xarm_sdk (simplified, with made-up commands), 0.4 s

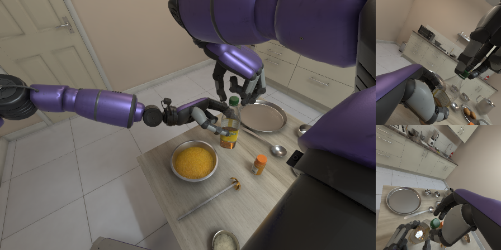R 799 -488 285, 0 0 -100, 0 -100 0, 52, tips 26 43 218, 42 120 219, 11 120 219, -17 70 109, -39 70 98. L 802 -478 130, -24 -91 -34, -97 26 0, 68, tips 27 -33 218, 41 -128 219, 11 -127 219, -18 -75 98, -39 -73 89. Camera 259 -457 679, 67 20 -72, 22 -97 -7
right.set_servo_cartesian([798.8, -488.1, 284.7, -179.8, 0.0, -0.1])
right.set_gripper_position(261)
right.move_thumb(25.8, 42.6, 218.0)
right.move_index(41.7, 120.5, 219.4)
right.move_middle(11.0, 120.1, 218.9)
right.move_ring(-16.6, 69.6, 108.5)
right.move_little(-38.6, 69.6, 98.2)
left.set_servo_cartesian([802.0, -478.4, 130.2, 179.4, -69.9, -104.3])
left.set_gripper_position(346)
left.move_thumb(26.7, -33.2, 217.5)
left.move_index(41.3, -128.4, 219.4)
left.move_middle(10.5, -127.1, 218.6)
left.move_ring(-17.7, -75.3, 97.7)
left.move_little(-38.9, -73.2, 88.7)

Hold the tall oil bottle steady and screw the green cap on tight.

right.set_servo_cartesian([798.6, -487.7, 285.1, -179.8, 0.1, 7.8])
right.set_gripper_position(256)
right.move_thumb(25.8, 43.6, 217.8)
right.move_index(41.7, 120.6, 219.3)
right.move_ring(-17.6, 69.8, 114.9)
right.move_little(-36.9, 69.1, 103.0)
left.set_servo_cartesian([801.9, -478.4, 130.6, 179.3, -69.9, -104.2])
left.set_gripper_position(271)
left.move_thumb(28.9, -55.7, 213.8)
left.move_index(39.8, -116.1, 217.4)
left.move_middle(10.2, -116.9, 215.7)
left.move_ring(-18.2, -75.2, 98.0)
left.move_little(-37.6, -73.2, 89.6)
